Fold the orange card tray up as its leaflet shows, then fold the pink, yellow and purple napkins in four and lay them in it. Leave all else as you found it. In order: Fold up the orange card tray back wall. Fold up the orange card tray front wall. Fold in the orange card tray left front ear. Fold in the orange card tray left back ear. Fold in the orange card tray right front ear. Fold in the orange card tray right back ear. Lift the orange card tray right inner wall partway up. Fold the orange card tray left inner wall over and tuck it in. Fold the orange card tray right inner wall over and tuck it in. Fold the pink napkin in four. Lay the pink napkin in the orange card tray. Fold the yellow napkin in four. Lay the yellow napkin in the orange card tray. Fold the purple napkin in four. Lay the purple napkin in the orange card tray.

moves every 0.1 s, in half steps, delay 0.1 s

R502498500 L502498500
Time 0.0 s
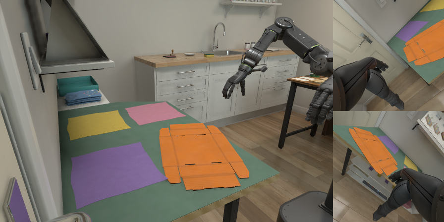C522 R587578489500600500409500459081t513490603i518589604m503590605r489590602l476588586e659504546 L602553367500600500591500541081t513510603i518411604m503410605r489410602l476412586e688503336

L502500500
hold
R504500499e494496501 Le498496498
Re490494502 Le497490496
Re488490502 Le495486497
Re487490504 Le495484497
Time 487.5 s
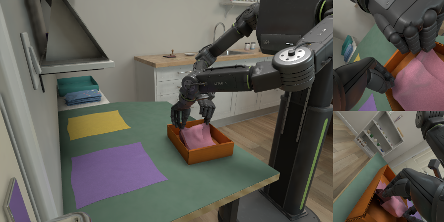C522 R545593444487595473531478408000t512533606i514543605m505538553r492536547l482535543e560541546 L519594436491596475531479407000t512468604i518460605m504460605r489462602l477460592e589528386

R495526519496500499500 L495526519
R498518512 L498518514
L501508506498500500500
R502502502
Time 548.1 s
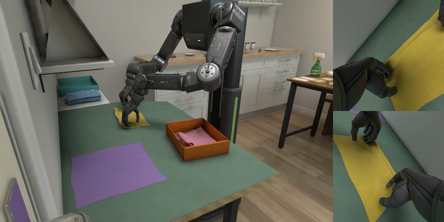C522 R451602520513598512429518432018t513518605i513561605m505536563r491534556l482532550e493556600 L463606476520598507592479533031t512483604i517439605m503439605r490439603l477437592e548548457

R484494456500490502500 L495498497
R484496454500490500500 L495498497
R482496456500492500500 L496498499
R485506460500492500500 L496498499
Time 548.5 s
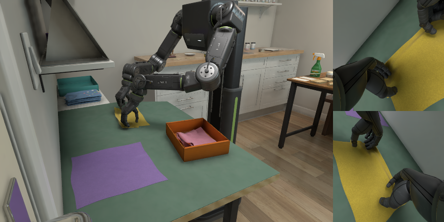C522 R448601512512598513433518428018t513518605i513561605m505536563r491534556l482532550e490554593 L462606475520598507592479533031t512483604i517439605m503439605r490439603l477437592e547548457

R488518467500492500500 L496500499
R492524479 L496500499
R498524490
R500516498498500502500
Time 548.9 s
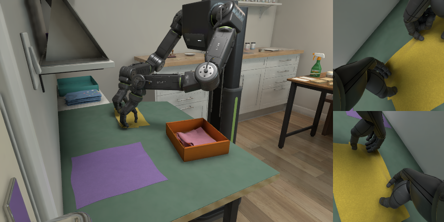C522 R445604506512598514436518425018t513518605i513561605m505536563r491534556l482532550e488552586 L461606475520598507592479533031t512483604i517439605m503439605r490439603l477437592e546548457

hold
hold
hold
Ri500501500 L500498500
R498500500 L496500499
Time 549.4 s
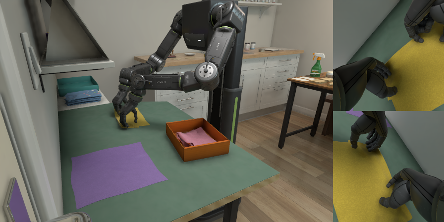C522 R445606506511598513436517425018t513518605i513560605m505536563r491534556l482532550e488553585 L461606475520598507592479533031t512483604i517439605m503439605r490439603l477437592e546548457

R494500499 L489502498
R489500498i499501500 L485502496
R488502498 L483504497i501499501
R486502498 L483504497
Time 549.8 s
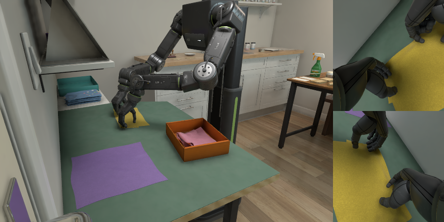C522 R444606506511598513436517425018t513518605i513560605m505536563r491534556l482532550e488552585 L459606474520598507592479533029t512483604i517441605m503440605r490439603l477437592e544548458

R486502498 L483504495i501497501m500497501
R485502496i500503501 L483504495i500495501
R485502496 L483504495i500494501
R485502496i499504501 L483504495i500493501m500496502
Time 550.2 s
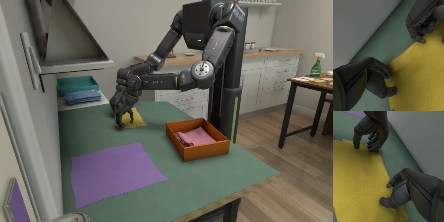C522 R442606505511598513436517425017t513518605i513558605m505536563r491534556l482532550e487551583 L456606473520598507592479533028t512483604i518443605m503441604r490439603l477437592e542547459

R488504498i499505501 L485504494i500492501m500495502
R492504499i499506501 L489504498i500491501
L494506499m500494502
Ri499507501 Li501491502
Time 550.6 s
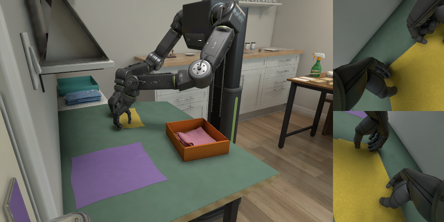C522 R440606505511599513436517425017t513518605i513558605m505536563r491534556l482532550e486550581 L453606473519598507592480533029t512482604i517442605m503441605r490439603l477437592e539546460

Ri499508501 Lm500493502
L500506500i501490502
hold
Ri498509500 Li501489501m500493502
hold
Ri498509500
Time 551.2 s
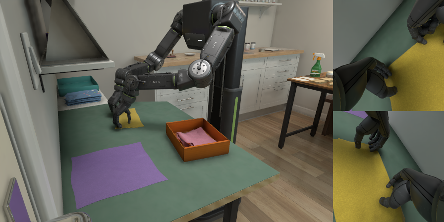C522 R440606505511599513436517425018t513518605i513560605m505536563r491534556l482532550e486550581 L453606472519598506592480533030t512482604i518441606m503440605r490439603l477437592e539546461

Li500489500
hold
Ri499508501
hold
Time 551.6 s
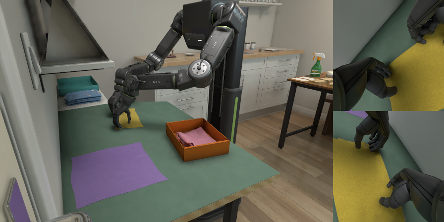C522 R440606505511599513436517425018t513518605i512561605m505536563r491534556l482532550e486550581 L453606472519598506592480533031t512482604i518438605m503439605r490439603l477437592e539546461

Lm500493501
Li501492501
Ri500507501
hold
Li501493501
R500504500
R498504498 L500508500m500495501
R496504499 L494508499i500494501
R491504497i499507500 L489508496m500496502
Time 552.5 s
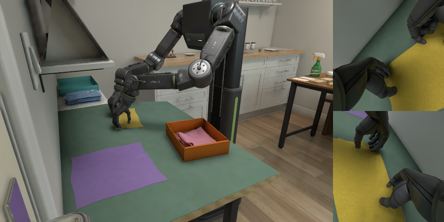C522 R439606505511599513436517425018t513518605i513561606m505536563r491534556l482532550e486550581 L453606472519598506592480533032t512482604i518438605m503438605r490439603l477437592e539546461

R489504498 L487506494
R489504498 L487506494
R489504498 L485506494
R489504498 L485506494
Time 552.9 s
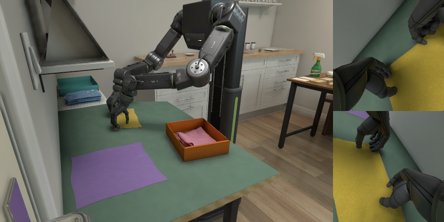C522 R438606504511599513436517425018t513518605i513561605m505536563r491534556l482532550e485549580 L451606472519598506592480533031t512482604i518438606m504440605r490439603l477437592e537545461

R489502498 L485506494
R489502498 L485506494
R489502498 L485506494i501495500m500494501
R491504497 L489506494
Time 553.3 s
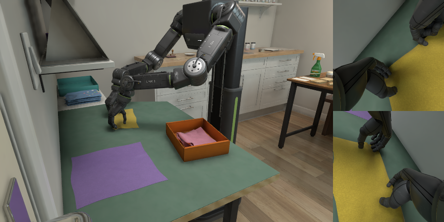C522 R436606504511599513436517425019t513518605i513562605m505536563r491534556l482532550e485548579 L448606471519598506592480533031t512482604i518438606m504439606r490439602l477437592e534544463

R494504499
Li500495501m499494501
Ri499506501 Lm499495501
Ri499505501
Li500496501
Lm500497501
hold
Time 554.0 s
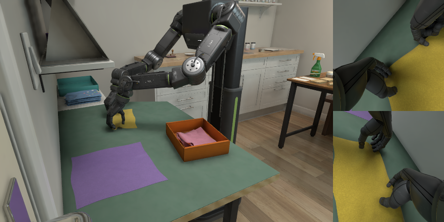C522 R435606503511599513436517425018t513518605i513561605m505536563r491534556l482532550e484548578 L446606470519598507592480533032t512482604i518439606m503437605r490439602l477437592e533543463

R500502502t500495500i499510500 L500504500500500500500t500504500i500491500m500492501r500495500l500496500
R500498502498502502500i499511500 L500500500498502502500i500490499
R500494502495504505500i499511500 L498496502497504509500i500489499
R500490502487506508500i499509500 L496492503494504515500m500494500
R498488502484508513500 L493490505493506521500i500499500
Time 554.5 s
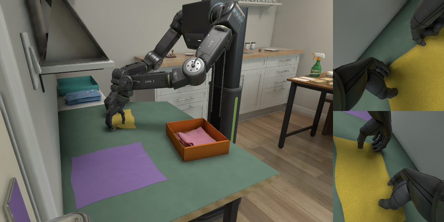C522 R435605503509599511435515426027t513513605i512570606m505536563r491534556l482532550e484548579 L446605470516599505593483532043t512486604i518429605m503432606r490434602l477433592e533544463

R499490504481510517500i501496500 L491490506493506528500i500505500m500499499
R499494504481510519500i501493500 L491496506491506530500i500506500m500502500
R499502504479508520500i501493500 L493502505491504530500m500504500
R498506502481506517500 L493508505492504526500m500504500
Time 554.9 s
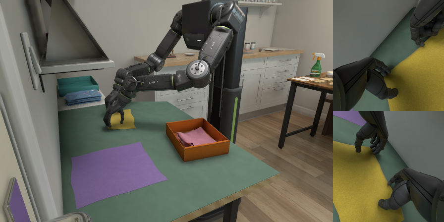C522 R434604504500600500430500429027t513513605i512568606m505536563r491534556l482532550e487552584 L443604471501600500596499529042t512486604i518433605m503431605r490434602l477433592e538546462

R498510502486504513500 L497510505493502519500
R500510502491502508500 L498510502496500513500
L500506502m500501500
hold
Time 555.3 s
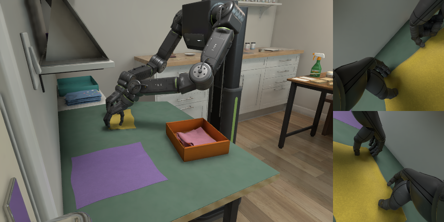C522 R433606503493599492429489431026t513513605i513566606m505536563r491534556l482532550e491555587 L442606471490599497595511528040t512487604i518434605m503434605r490434602l477433592e541549463

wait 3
Rt500501500
L500502500
Rt499501500 Lt501501501
hold
hold
R496500499 L498502500
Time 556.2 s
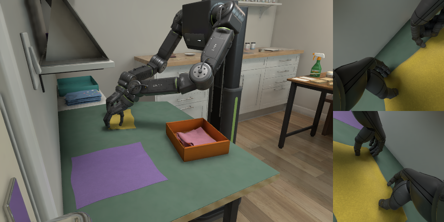C522 R433606503492599492429489431025t512514605i513566606m505536563r491534556l482532550e491555587 L442606471489599497595511528040t512487605i518434605m503434605r490434602l477433592e541549463

R491500497t500499500 L494502499
R489500498 L489502498t501500500
R489500498 L487502496
R488500498 L487502496
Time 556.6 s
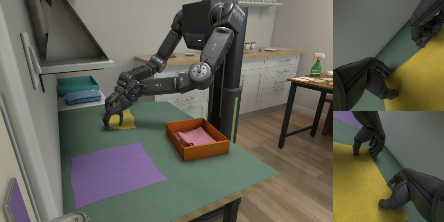C522 R432606503492599492429489431026t512513605i513566606m505536563r491534556l482532550e490554587 L441606471490599497595511528043t512490605i518434605m503434605r490434602l477433592e540549463

R487500496 L487502496t501496499
Rt500501500
Lt501495499
L500500500
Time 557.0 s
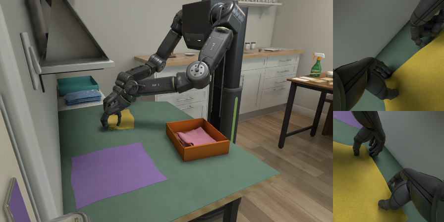C522 R430606502492599492429489431026t513512605i513566606m505536563r491534556l482532550e489553585 L439606470490599497595511528041t513488604i518434605m503434605r490434602l477433592e538548464

Rt500502500
Lt500497500
hold
Lt500499501
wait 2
R502488502t500504500i500497500 L502490500t500501500
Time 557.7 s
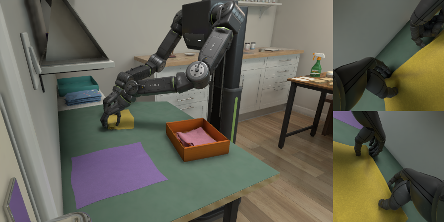C522 R430606503492599492429489431026t513513605i513566606m505536563r491534556l482532550e489553585 L439606470489599497595511528038t513485605i518434605m503434605r490434602l477433592e538548464

R507478503500498502500t500503500 L506480499500502500500
R516470501500488500500t500507499i500492499m500500499r500500499 L510472496500510500500t499502500
R526470500502476500500t501512498i501488498m500500497r500500497l501500498 L517470493500518500500
R534472498502466500500t500501500i500499500m500501500r500499500l501500500 L518472489500526498500
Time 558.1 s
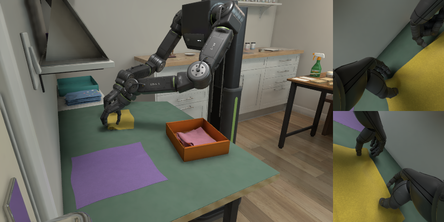C522 R431603503492599492431489428018t513518604i513561605m505536562r492534555l482532550e489553587 L439603470489599497596511525039t513486605i518434605m503434605r490434602l477433592e539547463

R536476496504462497500m500500501r500500501 L520476486500532498500
R536482496504460497500 L520478484500534498500e510466450
R536482496504458497500 L522480486502536498500e510464452
R538482496504458497500 L522480486501536496500
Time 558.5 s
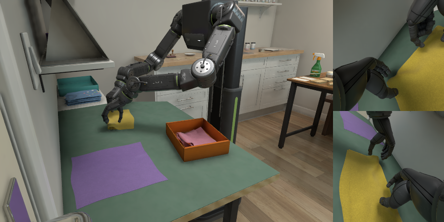C522 R437599502495600493449491415018t513518604i513561605m505536562r492534556l482532550e486551591 L442599468490599499599510507040t512486605i518434605m503434605r490434602l477433592e542544455

R540482495504458497500 L522480486501536496500
R538486496504458497500 L520482488500536498500
R537492494504458497500 L521484490500536498500
R535498492504458497500 L521486492500536498500
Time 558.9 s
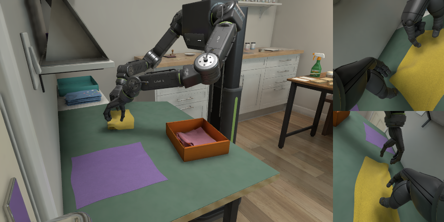C522 R444597501497600494471494404019t513518604i513561605m505536562r492534556l482532550e482548593 L446596465492600500599508485040t512486605i518434605m503434605r490434602l477433592e544538448

R535502492504458497500 L521486492499536496500
R537506492502458500500 L519488495500536498500
R537506492502460500500 L520488497500536498500
R537508492502460500500 L518488497500536498500
